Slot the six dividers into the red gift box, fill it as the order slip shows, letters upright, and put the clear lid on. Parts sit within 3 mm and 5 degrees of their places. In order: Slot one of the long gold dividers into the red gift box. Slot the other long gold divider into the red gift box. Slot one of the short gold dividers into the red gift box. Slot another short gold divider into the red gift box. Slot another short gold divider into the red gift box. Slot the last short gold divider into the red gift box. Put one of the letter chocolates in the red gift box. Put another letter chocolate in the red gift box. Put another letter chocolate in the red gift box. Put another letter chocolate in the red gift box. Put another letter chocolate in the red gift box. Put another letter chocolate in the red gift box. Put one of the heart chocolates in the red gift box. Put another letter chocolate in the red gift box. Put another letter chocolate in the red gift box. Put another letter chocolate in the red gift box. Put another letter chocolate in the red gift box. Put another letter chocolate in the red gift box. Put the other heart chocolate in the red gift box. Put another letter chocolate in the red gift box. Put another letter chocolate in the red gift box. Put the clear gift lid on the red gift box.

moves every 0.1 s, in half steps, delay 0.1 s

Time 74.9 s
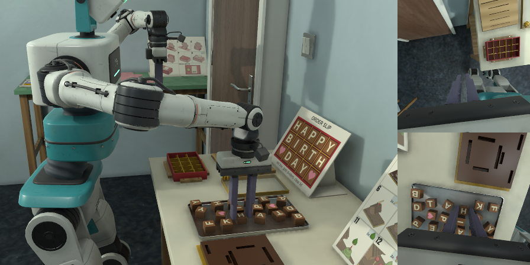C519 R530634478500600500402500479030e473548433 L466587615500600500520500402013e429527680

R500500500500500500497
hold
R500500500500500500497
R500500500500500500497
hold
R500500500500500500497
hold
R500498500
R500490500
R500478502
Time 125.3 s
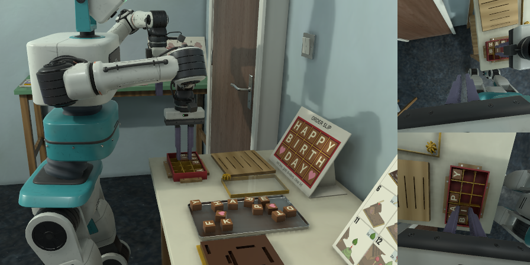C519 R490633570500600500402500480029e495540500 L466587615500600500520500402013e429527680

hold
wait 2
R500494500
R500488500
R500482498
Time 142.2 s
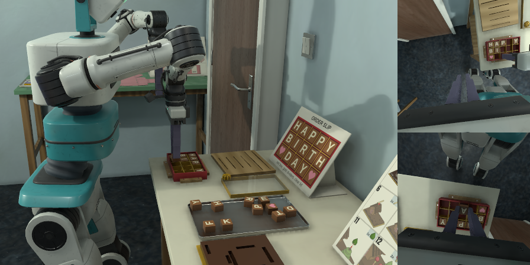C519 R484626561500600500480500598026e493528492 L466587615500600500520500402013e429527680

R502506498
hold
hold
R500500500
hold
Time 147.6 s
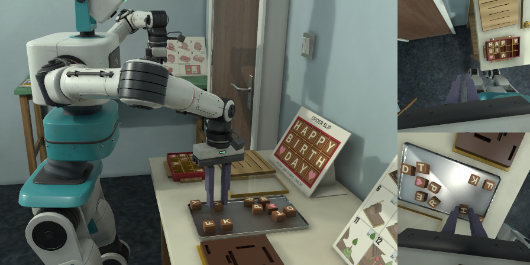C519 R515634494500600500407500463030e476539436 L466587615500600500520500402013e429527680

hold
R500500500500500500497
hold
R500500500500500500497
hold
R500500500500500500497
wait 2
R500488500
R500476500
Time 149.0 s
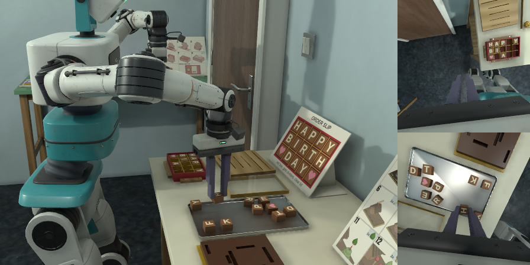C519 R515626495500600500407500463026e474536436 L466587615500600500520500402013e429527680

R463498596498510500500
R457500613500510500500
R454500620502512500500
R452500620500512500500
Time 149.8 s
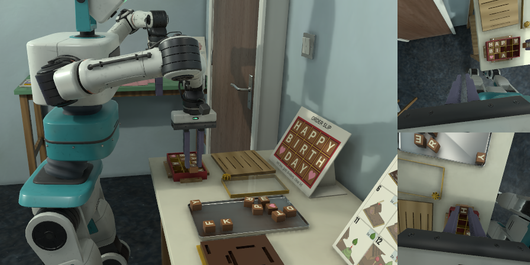C519 R497625542500600499402500479026e493531474 L466587615500600500520500402013e429526680

R494506517502502502500
R500508502
R500506498
R500504500
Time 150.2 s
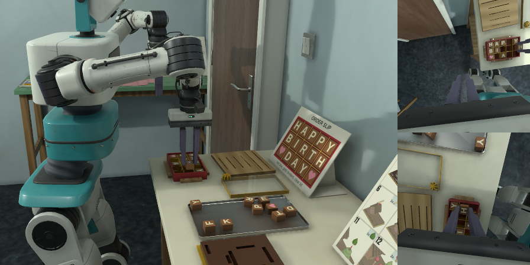C519 R495626546499600500402499481026e493532476 L466587615500600500520500402013e429526680

R500504500
hold
hold
hold
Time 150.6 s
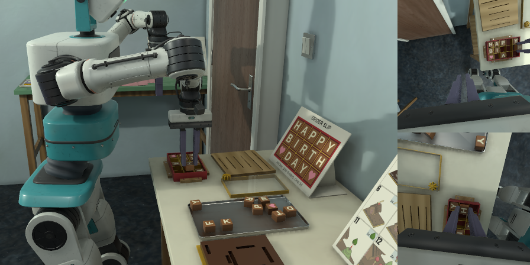C519 R495627546499600500402499480026e493532476 L466587615500600500520500402013e429526680

R500502500
R500508500
R500520500
R500526502
R500520502
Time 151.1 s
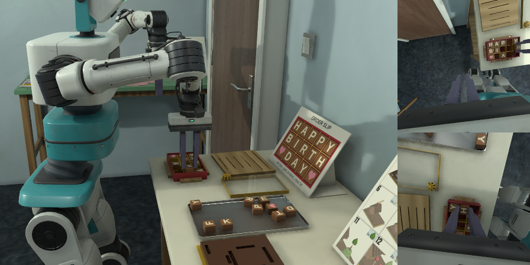C519 R495630546499600500402499480026e494534476 L466587615500600500520500402013e429526680

R500512500500500498507
hold
hold
hold
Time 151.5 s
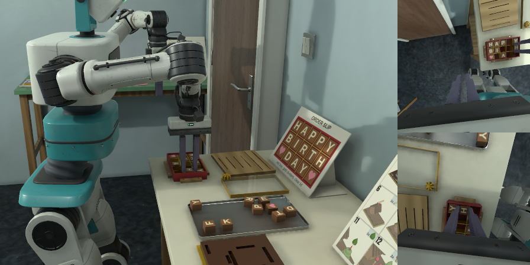C519 R495632546500600500402500480027e494535477 L466587615500600500520500402013e429526680

hold
hold
R500496500
R500490500
R500482498
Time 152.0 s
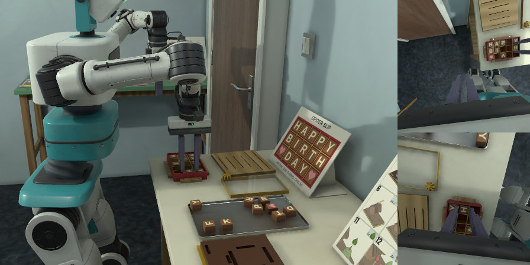C519 R495631546500600500402500480033e494535477 L466587615500600500520500402013e429526680

R501478494500504500500
R503484477500518500500
R506494457500538502500
R508498430500560502500e481486438
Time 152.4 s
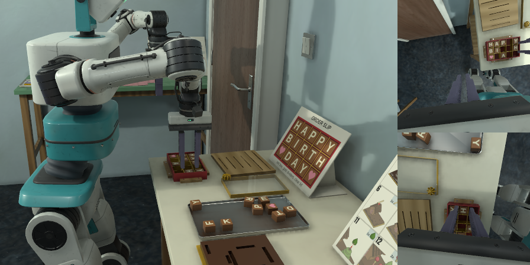C519 R496628541500600500400500495033e492532471 L466587615500600500520500402013e429527680

R510500412500576500500
R511500404500582500500
R510500402500584500500
R510500402498586500500
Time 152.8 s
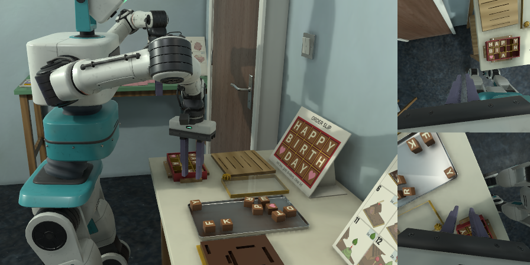C519 R498628520500600501416499554033e484530452 L466587615500600500520500402013e429527680

R510500402498584500500e449494422
R509502406498580500500
R509502418498572500500
R508502442498550500500e465522454
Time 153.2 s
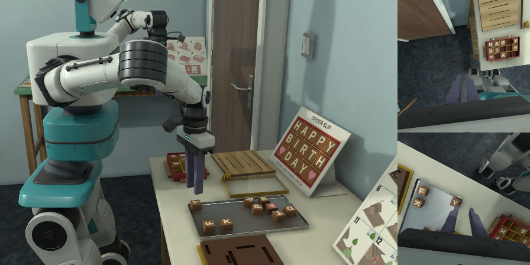C519 R500628499500600501463499593033e473531436 L466587615500600500520500402013e429527680

R504502469498526500500e480524471
R502506488498510500500
R501508496
R500506500
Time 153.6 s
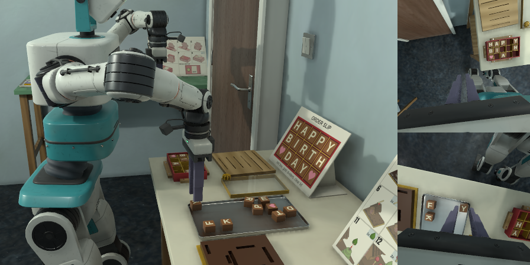C519 R501629495500600500474500597033e470534432 L466587615500600500520500402013e429527680

R500504500
R500504500
hold
hold
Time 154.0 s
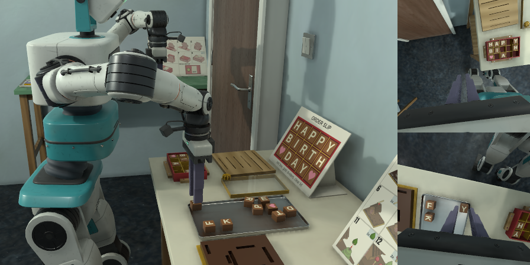C519 R501630495500600500474500597033e471535432 L466587615500600500520500402013e429527680

hold
R500502502
R500506502
R500512500
R498518500
R500514500
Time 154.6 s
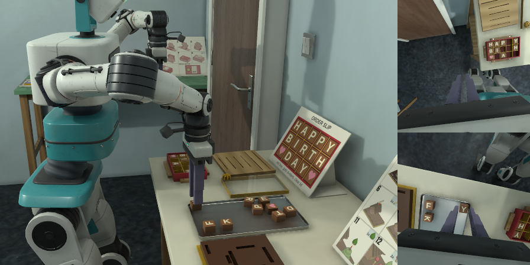C519 R501631495500600500474500597033e471535433 L466587615500600500520500402013e429527680

R502508500
R500504500
hold
hold
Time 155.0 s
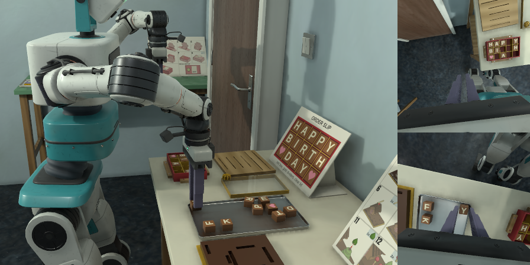C519 R501634495500600500474500597033e472536433 L466587615500600500520500402013e429527680

R500500500500500500497
hold
hold
hold
R500500500500500500497
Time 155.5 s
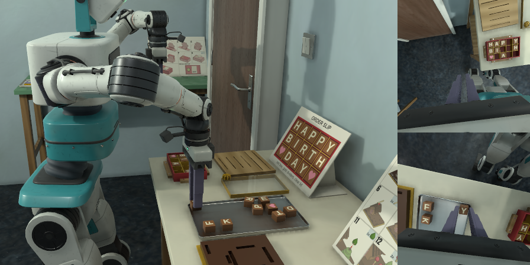C519 R501634495500600500474500597030e472536433 L466587615500600500520500402013e429527680

hold
R500500500500500500497
hold
R500500500500500500497
hold
R500500500500500500497
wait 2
R500488500
R500476500
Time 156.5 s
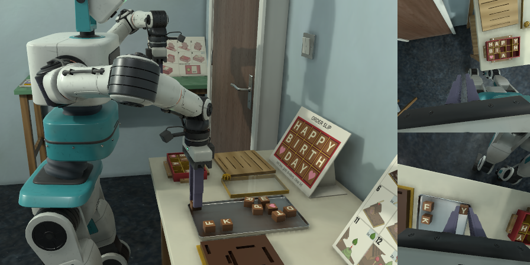C519 R501634495500600500474500597026e472536433 L466587615500600500520500402013e429527680

R500464502
R499458504500494500500
R494470517500474500500
R492488529500452500500e515488518
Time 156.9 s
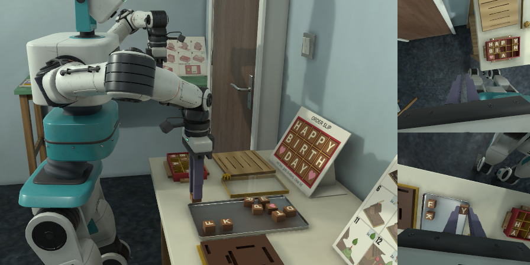C519 R501626496500600500472500596026e470534432 L466587615500600500520500402013e429527680

R488498544500432500500e527490531
R485500555500416500500e534494538
R484500559500410502500e536496541
R484500559500410502500e534498544
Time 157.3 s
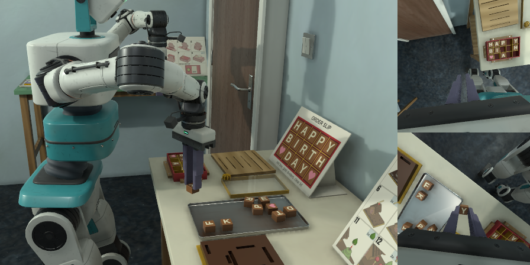C519 R498625505500600500429500571026e475532438 L466587615500600500520500402013e429527680

R486500559502410500500e530498544
R484500557502410500500
R484500557500410500500
R484500557500410500500
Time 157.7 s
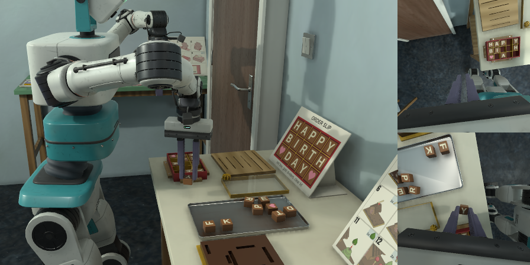C519 R495625518500600500400500509026e483531448 L466587615500600500520500402013e429527680

R484500557500410500500
R486500559500410500500e524500553
R484500559502410502500e520498556
R484500559502410502500
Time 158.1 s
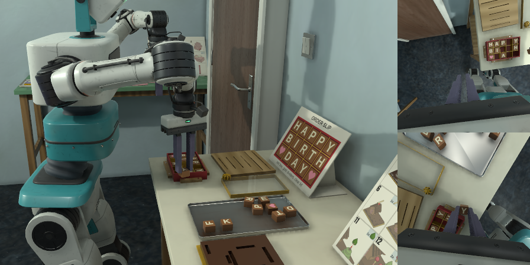C519 R491625531500600499418500443026e489532461 L466587615500600500520500402013e429527680

R486500557500410500500
R486500557500410500500
R483500555502412500500
R487500550502420500500
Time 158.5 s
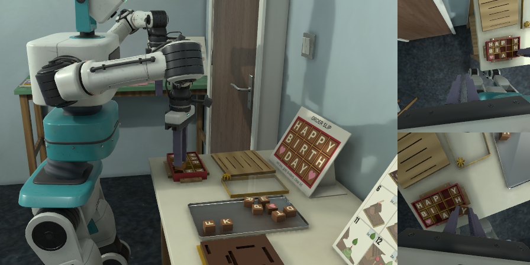C519 R488625544499600499474499403026e493534473 L466587615500600500520500402013e429527680

R491502534500444500500
R495504519500470500500
R499506508502488500500
R500506502
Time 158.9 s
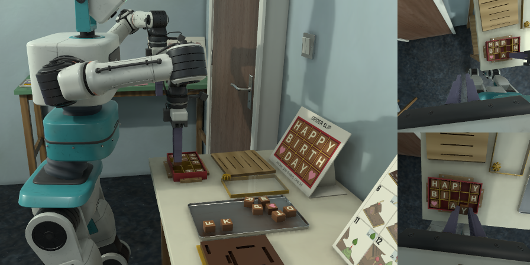C519 R486626552500600500519500402026e495536481 L466587615500600500520500402013e429527680

R500506498
R500506500
R500504500
hold
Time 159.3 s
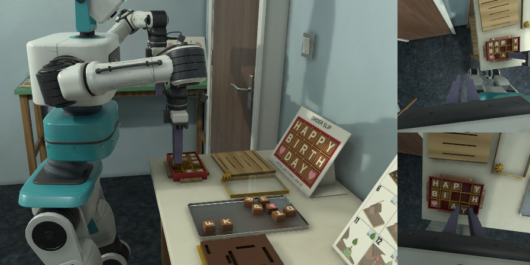C519 R486627552500600500519500402026e495537481 L466587615500600500520500402013e429527680

hold
R500504500
R500510500500498500500
R498518500e501504508
R500524500
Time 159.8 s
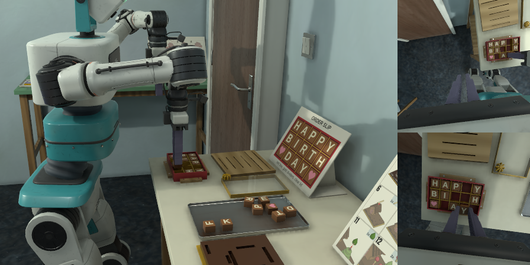C519 R486629552499600500520500402026e495538481 L466587615500600500520500402013e429527680

R500520502
R500514500500500500507
hold
hold
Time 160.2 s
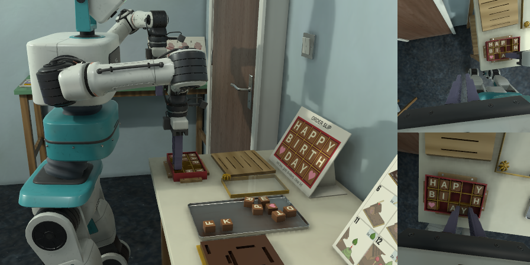C519 R485633552500600500520500402026e495539482 L466587615500600500520500402013e429527680

hold
hold
hold
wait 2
R500494500
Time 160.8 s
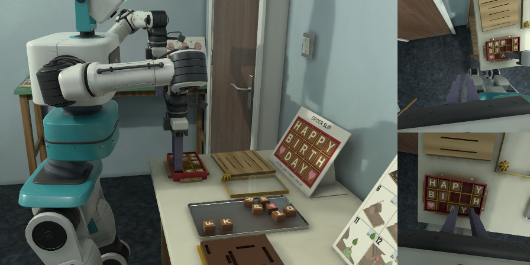C519 R486632552500600500520500402033e495539482 L466587615500600500520500402013e429527680

R500488500
R500482500
R505478495500506500500
R523484477500526500500
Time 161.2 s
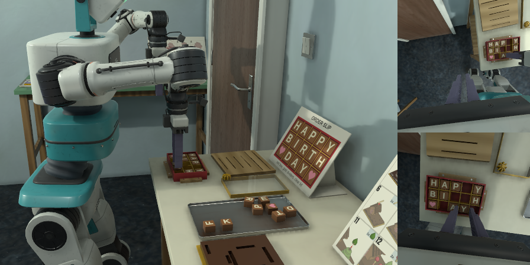C519 R486629552500600500518500402033e495537481 L466587615500600500520500402013e429527680

R543494458500548500500
R562500437500568500500
R576502425498584500500e484494432
R582500420498590500500e480492432
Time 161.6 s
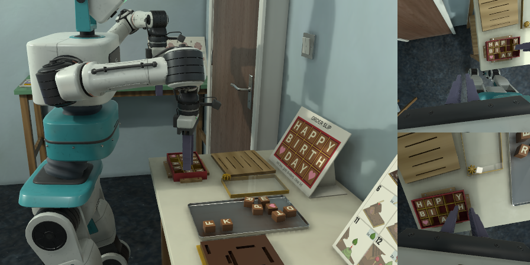C519 R497628541500600500478500403033e493537471 L466587615500600500520500402013e429527680

R581500418500590500500e479498438
R581500418500590500500
R582500420500590500500
R582500420498590498500
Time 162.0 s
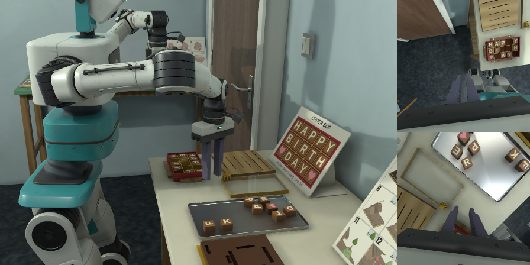C519 R515628523499600501420500441033e489537457 L466587615500600500520500402013e429527680

R579500418498588498500
R576500423500584500500
R569502430500578500500e494502489
R550502451498554498500
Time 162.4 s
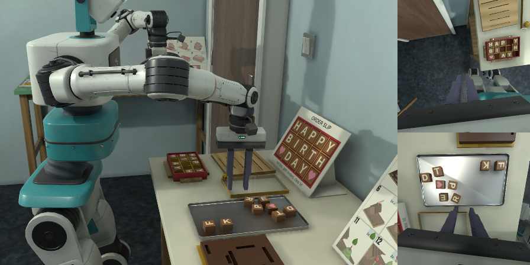C519 R532628505499600501400499504033e486539450 L466587615500600500520500402013e429527680

R529502474498530498500
R511506490
R504508497500502498500
R500506500
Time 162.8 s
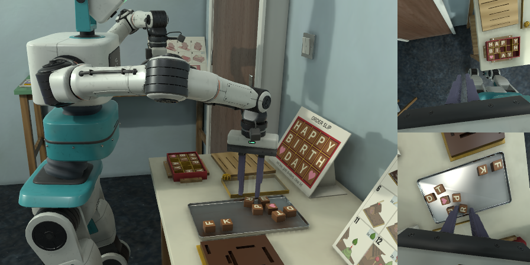C519 R538629499499600500403499525033e486539450 L466587615500600500520500402013e429527680

R498504502
R500502502
R500502500
hold
hold
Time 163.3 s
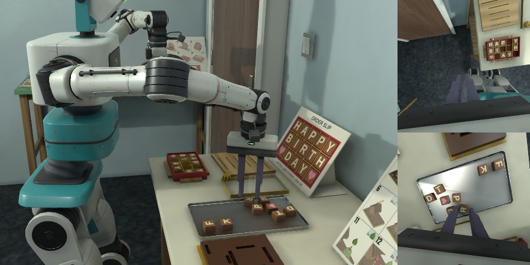C519 R538630500500600500403500524033e486539450 L466587615500600500520500402013e429527680

hold
R500502498
R499506494
R499514496
R500518498
R500514500
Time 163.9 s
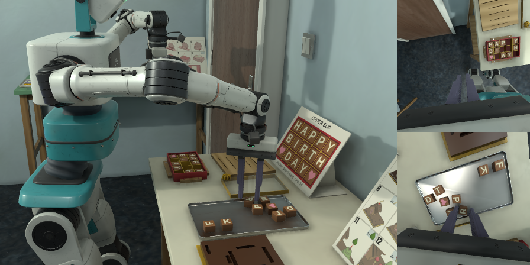C519 R537632499500600500403500524033e486541450 L466587615500600500520500402013e429527680

R500508500
hold
hold
R500500500500500500497
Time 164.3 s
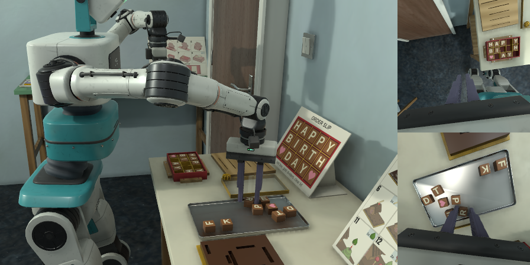C519 R537634499500600500403500524033e486541450 L466587615500600500520500402013e429527680

hold
hold
hold
R500500500500500500497
hold
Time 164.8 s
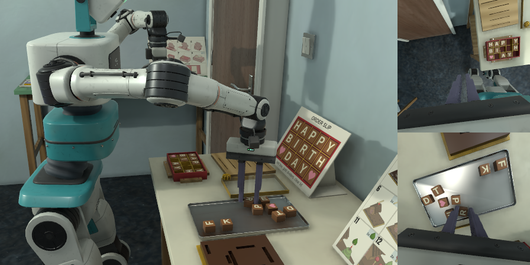C519 R537634499500600500403500524027e486541450 L466587615500600500520500402013e429527680

R500500500500500500497
hold
R500500500500500500497
hold
R500500500500500500497
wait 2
R500490500
R500478500
R500464500
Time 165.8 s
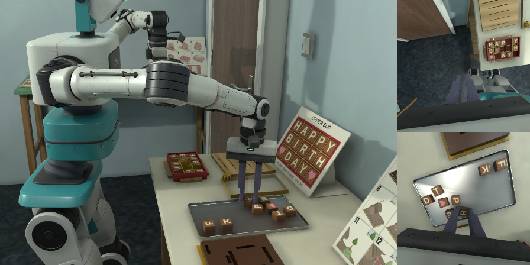C519 R537633499500600500403500524026e486541450 L466587615500600500520500402013e429527680

R497456505
R481468525500496500500
R465486549500490500500
R449498572500484502500
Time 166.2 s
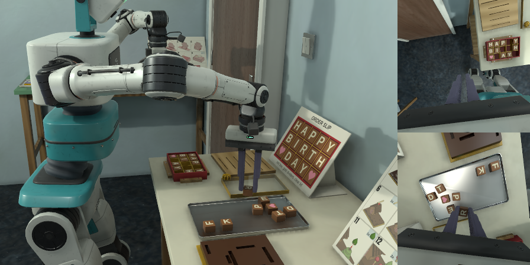C519 R535625503500600500402500522026e485537450 L466587615500600500520500402013e429527680

R436500590500482502500e515484536
R429500597500480500500
R429500597500480500500
R429500597500480500500
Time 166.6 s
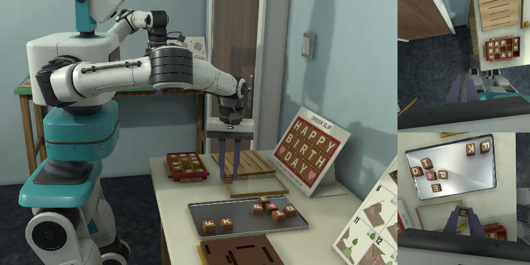C519 R520625522500600500400500508026e489534460 L466587615500600500520500402013e429527680

R429500599500480502500
R427500599500480502500
R427500597502480500500e513490581
R432500592502480500500
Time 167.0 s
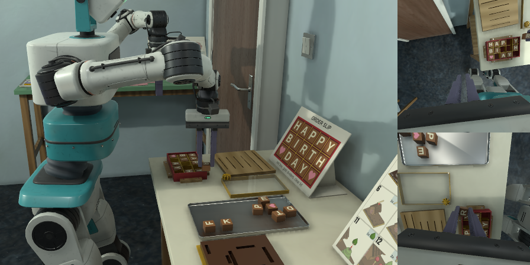C519 R504625544500600499400500492026e493532477 L466587615500600500520500402013e429527680

R439500583500482502500
R458502558500488502500
R478504531502494500500
R492506513
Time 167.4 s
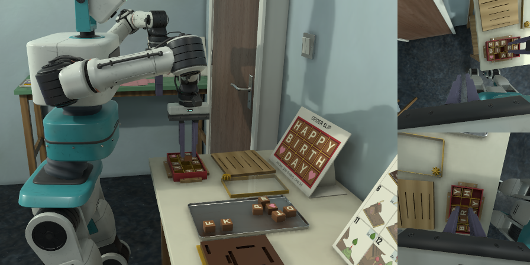C519 R493625559500600499402500481026e494533489 L466587615500600500520500402013e429527680

R498508502
R502506500
R502504500
hold
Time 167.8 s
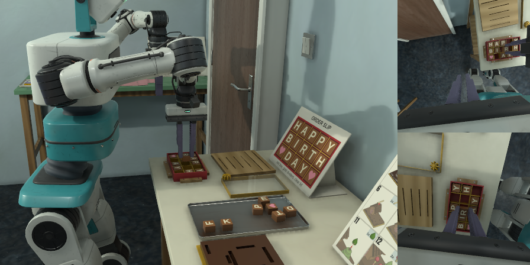C519 R492626561500600500402500480026e494534490 L466587615500600500520500402013e429527680

R500502498
hold
R500500500
hold
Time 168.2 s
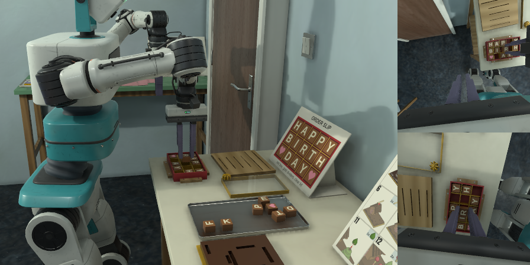C519 R492627561500600500402500480026e494534490 L466587615500600500520500402013e429527680

hold
R500504500
R500510500
R500520500
R500526500
R500520498
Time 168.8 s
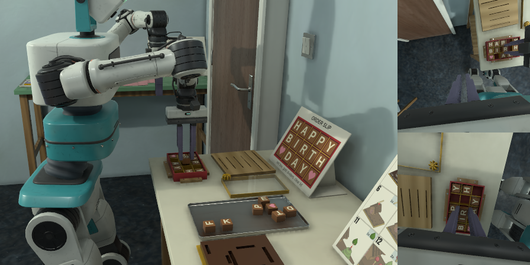C519 R493629561500600500402500480026e495535490 L466587615500600500520500402013e429527680

R500512500500500500507
R500506500
hold
hold
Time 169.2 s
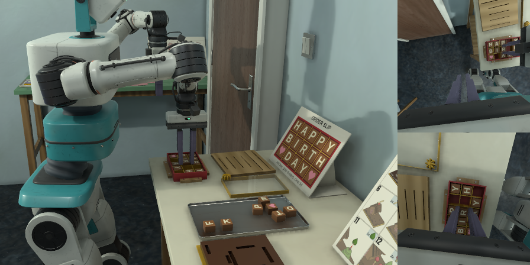C519 R493633561500600500402500481027e495537491 L466587615500600500520500402013e429527680

hold
hold
R500496500
R500490500
R500482500
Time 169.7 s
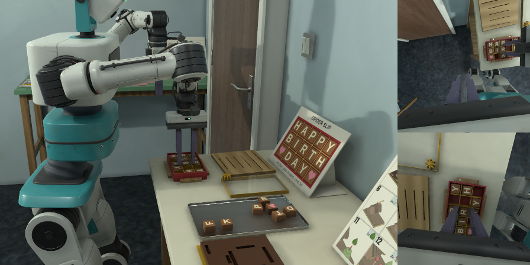C519 R493632561500600500402500481033e495537491 L466587615500600500520500402013e429527680

R503478495500498500500
R515484478500488500500
R530492457500476500500
R547498433500462500500
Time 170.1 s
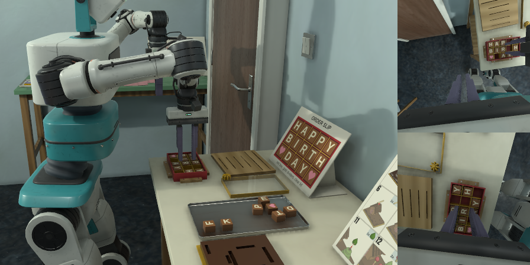C519 R494628559500600500403500477033e495535488 L466587615500600500520500402013e429527680

R561500415500452500500
R568500406500448500500
R569500403498446500500
R569500403498446500500e480502430
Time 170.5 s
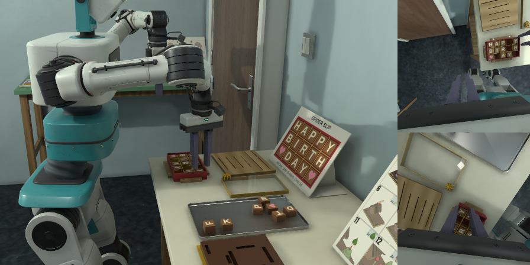C519 R508628538500600501419500441033e492537466 L466587615500600500520500402013e429527680

R569500403498446500500
R567500404500446500500
R567502404500444500500
R570500405498444498500
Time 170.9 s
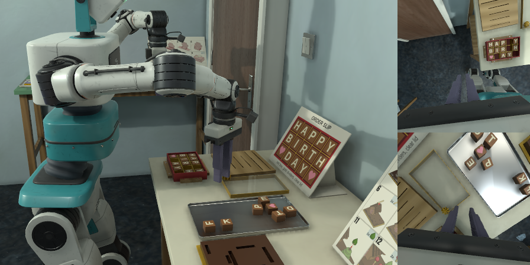C519 R522628519499600501445500416033e488538455 L466587615500600500520500402013e429527680

R568500408498446498500
R564500410500448498500
R557502417500454498500
R539502444498468500500
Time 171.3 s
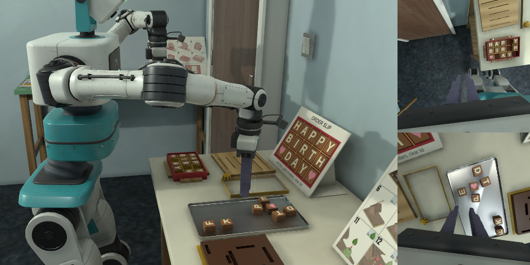C519 R538628496500600501487501401033e484543446 L466587615500600500520500402013e429527680

R522502473498482500500
R511504490498492498500
R502508498
R498508500
